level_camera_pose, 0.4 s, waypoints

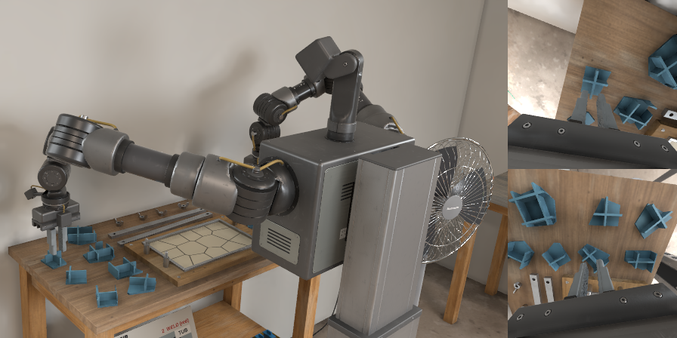R 76 713 1774, 1 100 1, 89 0 -46, 17. L -452 758 1411, 1 100 0, 64 0 77, 18. Base. Camera 808, 3 33 94, 100 -8 0
R519678694501600501589500454017 L387689603501600500564500577018 B500500500

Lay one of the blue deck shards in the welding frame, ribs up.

R517692688500600501600500499017 L387689603501600500564499577018
